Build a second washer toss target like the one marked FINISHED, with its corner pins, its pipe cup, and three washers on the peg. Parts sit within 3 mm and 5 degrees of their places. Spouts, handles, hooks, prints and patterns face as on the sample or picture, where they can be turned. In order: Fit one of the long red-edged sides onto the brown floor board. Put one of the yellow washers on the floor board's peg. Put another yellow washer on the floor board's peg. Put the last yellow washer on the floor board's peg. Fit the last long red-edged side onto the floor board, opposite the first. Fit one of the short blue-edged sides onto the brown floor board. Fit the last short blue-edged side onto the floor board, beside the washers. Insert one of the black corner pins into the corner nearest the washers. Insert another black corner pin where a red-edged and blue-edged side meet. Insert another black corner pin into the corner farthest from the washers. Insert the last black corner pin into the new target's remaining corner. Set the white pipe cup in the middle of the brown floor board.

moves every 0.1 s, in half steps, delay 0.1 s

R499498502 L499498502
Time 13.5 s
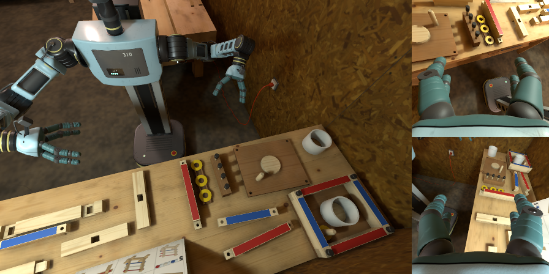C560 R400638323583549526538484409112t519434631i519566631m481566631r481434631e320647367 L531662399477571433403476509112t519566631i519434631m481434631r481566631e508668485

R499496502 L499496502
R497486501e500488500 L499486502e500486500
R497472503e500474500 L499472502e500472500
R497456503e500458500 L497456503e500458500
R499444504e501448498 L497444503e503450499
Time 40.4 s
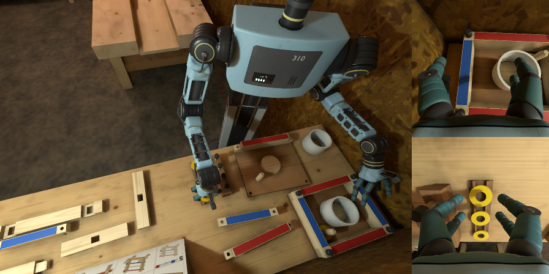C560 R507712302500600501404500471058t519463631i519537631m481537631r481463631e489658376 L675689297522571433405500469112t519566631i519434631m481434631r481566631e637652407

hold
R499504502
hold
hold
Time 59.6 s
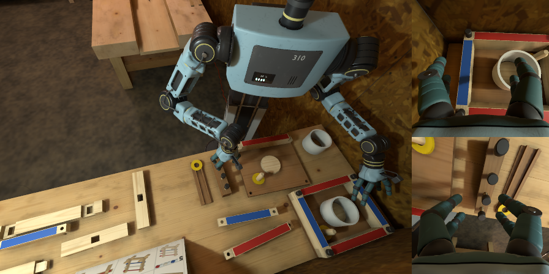C560 R521694334501600500410500456060t519462631i519538631m481537631r481463631e463648388 L675689297522571433405500469112t519566631i519434631m481434631r481566631e637652407

R362512532499526502500
R386538526499522502500
R423574518499514502500e465458538
R458594510
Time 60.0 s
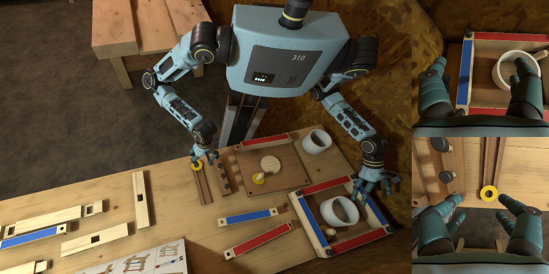C560 R499698339501600500405501469060t519462631i519538631m481537631r481463631e451637399 L674689297522571433405500469112t519566631i519434631m481434631r481566631e637652407

R481594506
R495570502
R499542502500502500500
R501520503
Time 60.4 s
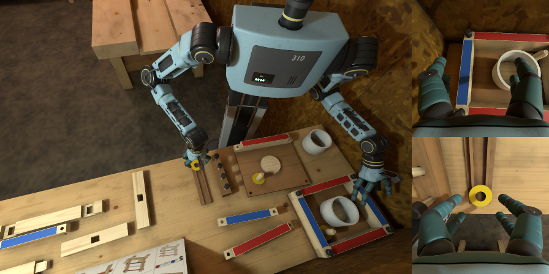C560 R496712340500600500404500471060t519462631i519538631m481537631r481463631e453639400 L675689297522571433405500469112t519566631i519434631m481434631r481566631e637652407

hold
hold
R500500500
hold
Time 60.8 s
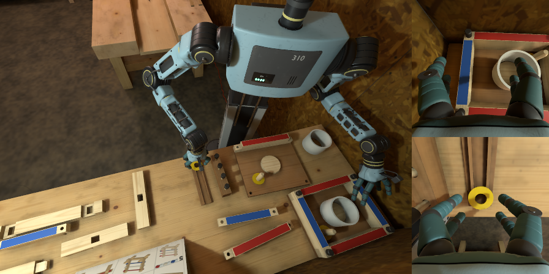C560 R496714340500600500404500471060t519462631i519538631m481537631r481463631e454639400 L675689297522571433405500469112t519566631i519434631m481434631r481566631e637652407

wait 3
R500510500
R500520500
R500534500
R500540500
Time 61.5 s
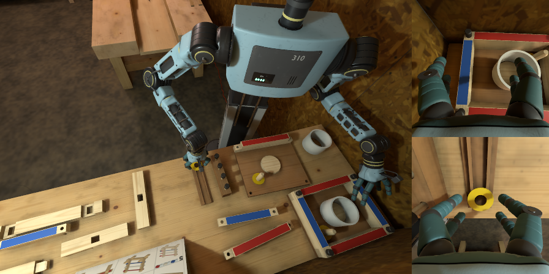C560 R496717340500600500404500472060t519462631i519538631m481537631r481463631e455640400 L674689297522571433405500469112t519566631i519434631m481434631r481566631e637652407

R500540500
R500532500t500505500i500495500m500495500r500505500
R499518502
R499508504t500505500i500495500m500495500r500505500
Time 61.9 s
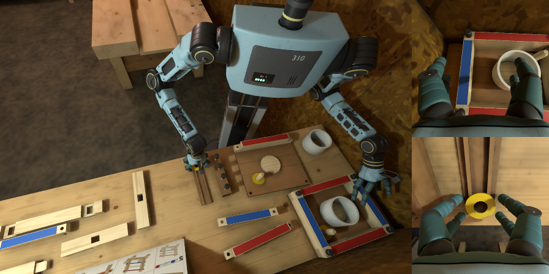C560 R496722340500600500404500471054t519465631i519535631m481534631r481466631e457642400 L675689297522571433405500469112t519566631i519434631m481434631r481566631e637652407

Rt500505500i500495500m500495500r500505500
Rt500505500i500495500m500495500r500505500
Rt500505500i500495500m500495500r500505500
Rt500505500i500495500m500495500r500505500
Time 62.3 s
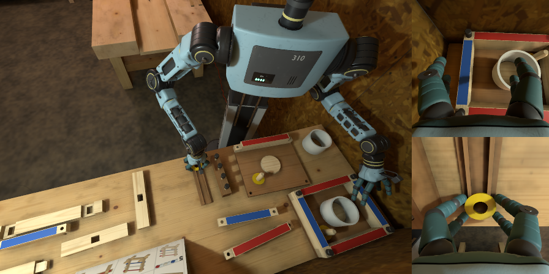C560 R496723340500600500404500471044t519470631i519531631m481530631r481470631e457642400 L675689297522571433405500469112t519566631i519434631m481434631r481566631e637652407

Rt500504500i500495500m500495500r500505500
Rt499500500i500499500m500499500r500501500
Rt500504499i500493498m500493498r500507498
Rt500508498i500487497m500486497r500513497
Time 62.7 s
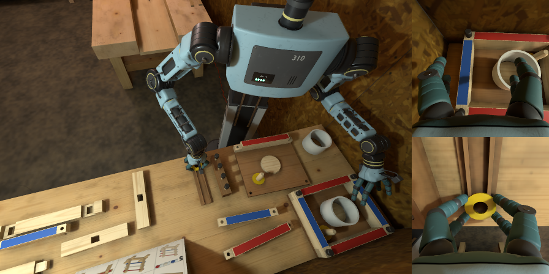C560 R496723340500600500404500471039t519472631i519528631m481528631r481473631e457642400 L675689297522571433405500469112t519566631i519434631m481434631r481566631e637652407

Rt500511497i500483495m500483495r500517495
Ri500484496
R500490500i500485496
R500474500
R500446500r500516496
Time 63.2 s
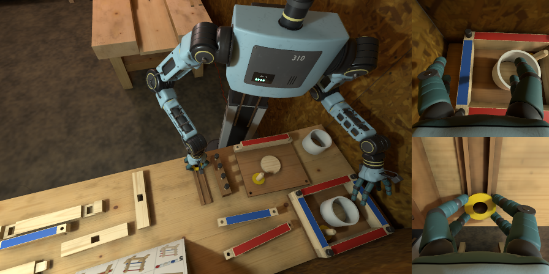C560 R496722340500600500404500471037t519473630i519527631m481526631r481473631e456642400 L675689297522571433405500469112t519566631i519434631m481434631r481566631e637652407

R500414500
R513392499500498500500e471472491
R532382495500496500500
R564394489500494500500
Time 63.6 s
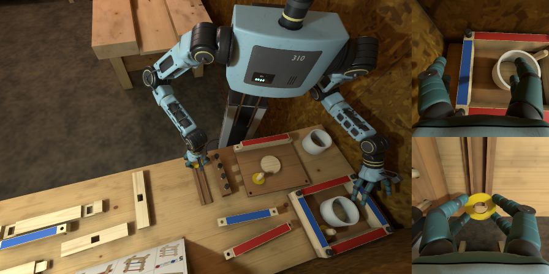C560 R497708340500600500404500471037t519473630i519527631m481526631r481473631e452638400 L674689297522571433405500469112t519566631i519434631m481434631r481566631e637652407

R594418482502490501500
R618446475502488501500
R633470470500488500500
R638486468500486500500
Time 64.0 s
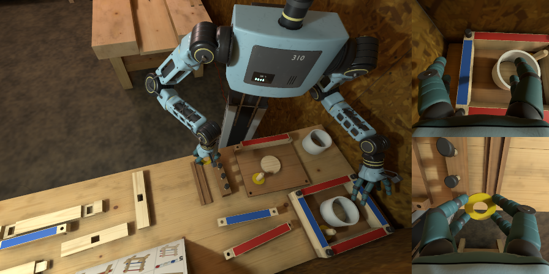C560 R512695336500600500406500466037t519473630i519527631m481527631r481473631e463648390 L674689297522571433405500468112t519566631i519434631m481434631r481566631e637652407

R640494469500486500500
R641496471500486500500
R640496473499486497500e608528427
R640496473499486497500
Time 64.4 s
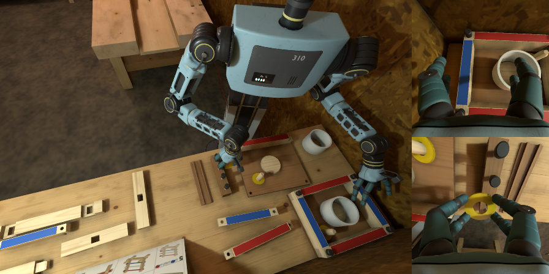C560 R536694331499600501409499459037t519473630i519527631m481527631r481473631e482656377 L675689297522571433405500468112t519566631i519434631m481434631r481566631e637652407

R638498472499486497500
R634502473499488497500
R629508473499488497500
R606518479499490497500
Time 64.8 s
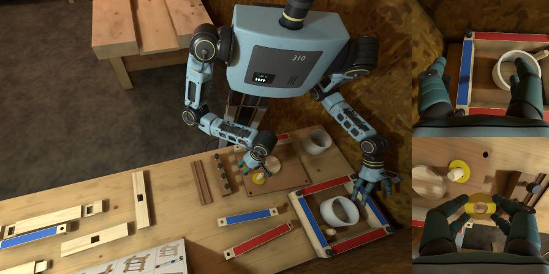C560 R559694326499600501412499452037t519473630i519527631m481527631r481473631e501657367 L675690297522571433405500468112t519566631i519434631m481434631r481566631e637652407

R571528486
R539528493499496497500
R515520499
hold
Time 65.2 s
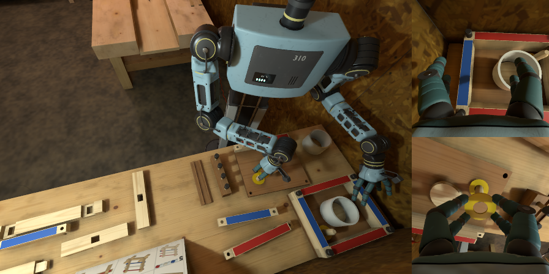C560 R571698323499600500414499448037t519473630i519527631m481527631r481473631e508656364 L675690297522571433405500468112t519566631i519434631m481434631r481566631e637652407

hold
hold
R497500501
hold
hold
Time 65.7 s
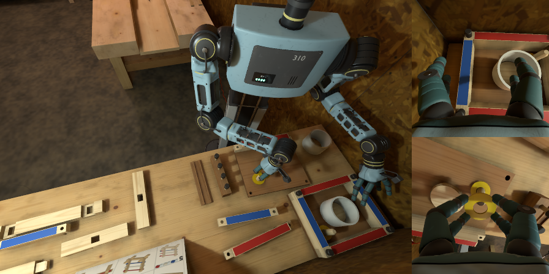C560 R572699323500600500415500448037t519473630i519527631m481527631r481473631e508656364 L675690297522571433405500469112t519566631i519434631m481434631r481566631e637652407

hold
hold
hold
R497498503
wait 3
R497510501
R497520501e494500498
R497530501e494500500
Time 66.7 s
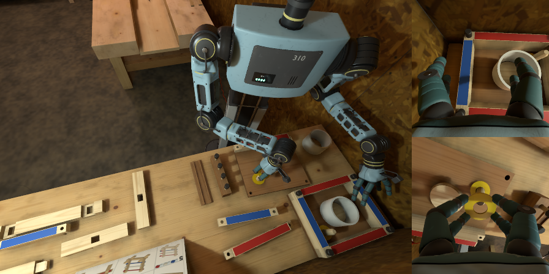C560 R571700323500600500415500448037t519473630i519527631m481527631r481473631e508656364 L675690297522571433405500469112t519566631i519434631m481434631r481566631e637652407

R497534501498500499500e496500500
R497544501
R499554504
R499562504
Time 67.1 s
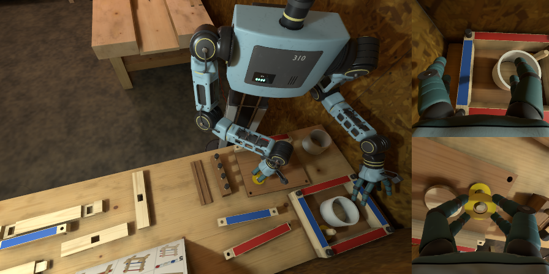C560 R571707323500600500414500448037t519473630i519527631m481527631r481473631e507656365 L675690297522571433405500469112t519566631i519434631m481434631r481566631e637652407

R499564504
R499558502
R497546501
R497528501
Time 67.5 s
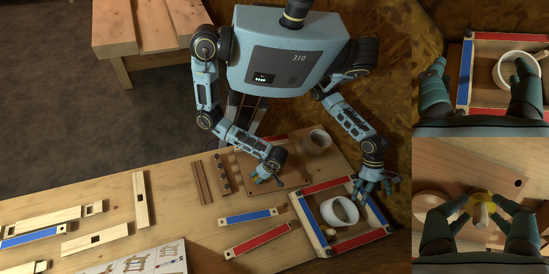C560 R571717323500600500415500448037t519473630i519527631m481527631r481473631e508656366 L675690297522571433405500469112t519566631i519434631m481434631r481566631e637652407

hold
hold
hold
Rt500507499i500489498m500488497r500512497
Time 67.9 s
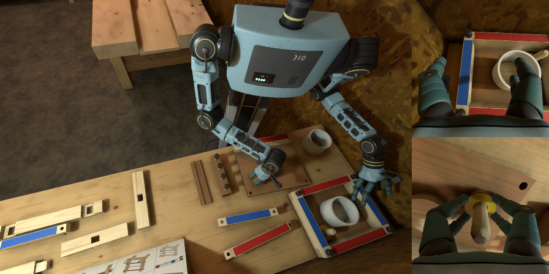C560 R571720323500600500415500448037t519473630i519527631m481527631r481473631e508656366 L675690297522571433405500469112t519566631i519434631m481434631r481566631e637652407

Rt500502499i500496499m500496499r500504499
Rt500499500i500501500m500501500r500499500
Rt500497500i500503500m500503500r500497500
hold
R499500502
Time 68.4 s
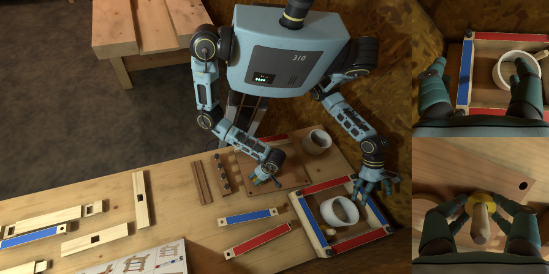C560 R571720323500600500414500448042t519471630i519529631m481529631r481471631e508656366 L675690297522571433405500469112t519566631i519434631m481434631r481566631e637652407

R499496502t500494500i500505500m500506500r500494500 L496498500t500494500i500506500m500506500r500494500
R499482502t500493500i500506500m500506500 L486500497500504500500t500488500i500512500m500512500r500488500
R499462502 L469500493500510500500t500488500i500512500m500512500r500488500
R497430501r500497500 L442502483500520500500t500489500i500511500m500511500r500489500
